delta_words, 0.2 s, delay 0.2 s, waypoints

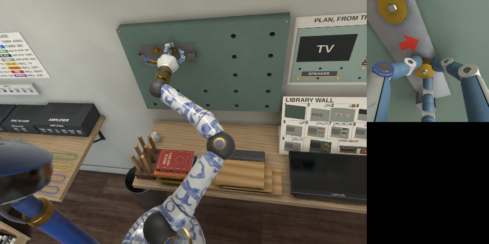R -158 624 1016, 21 -1 98, 76 -63 -17, 21, tips 0 -18 147, 9 9 145, -21 13 147. Base. Camera 1186, -13 73 67, 98 18 0

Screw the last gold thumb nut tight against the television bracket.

R right 0 tipaway 0 open 7t500496500i504502501m496502500 B500500500
